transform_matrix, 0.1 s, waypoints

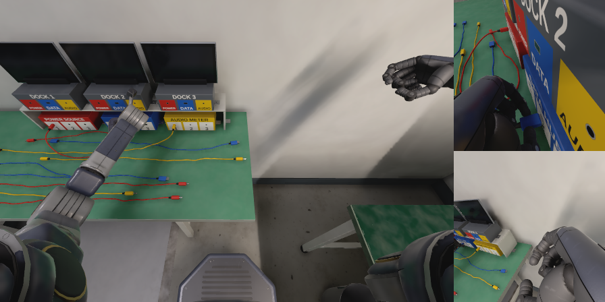R 480 -384 1142, -16 81 -56, 98 20 0, 11, tips 17 29 107, 18 66 108, 6 43 74, -10 40 66, -22 39 60. L 644 417 831, 50 4 -87, 3 -100 -3, 6, tips 15 -32 106, 18 -62 109, 6 -45 63, -10 -43 56, -22 -42 51. Base. Head 0 54. Camera 106 -1 1411, 59 0 -81, 0 -100 0
right matrix: -0.110 0.980 -0.163 0.480 0.549 0.197 0.812 -0.384 0.828 0.000 -0.560 1.142; gripper: 0.011; thumb: 0.017 0.029 0.107; index: 0.018 0.066 0.108; middle: 0.006 0.043 0.074; ring: -0.010 0.040 0.066; little: -0.022 0.039 0.060
left matrix: 0.868 0.030 0.496 0.644 0.011 -0.999 0.040 0.417 0.497 -0.029 -0.867 0.831; gripper: 0.006; thumb: 0.015 -0.032 0.106; index: 0.018 -0.062 0.109; middle: 0.006 -0.045 0.063; ring: -0.010 -0.043 0.056; little: -0.022 -0.042 0.051
base: 0.000 0.000 0.000
head: 0.002 0.942

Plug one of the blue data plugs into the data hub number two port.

right matrix: -0.114 0.980 -0.166 0.480 0.547 0.201 0.813 -0.384 0.830 0.002 -0.558 1.143; gripper: 0.012; thumb: 0.018 0.029 0.107; index: 0.018 0.065 0.108; middle: 0.006 0.043 0.075; little: -0.021 0.039 0.060
left matrix: 0.869 0.029 0.494 0.641 0.010 -0.999 0.040 0.417 0.495 -0.030 -0.868 0.829; gripper: 0.010; thumb: 0.015 -0.029 0.107; index: 0.018 -0.065 0.109; middle: 0.006 -0.045 0.062; little: -0.021 -0.041 0.052
head: -0.001 0.940
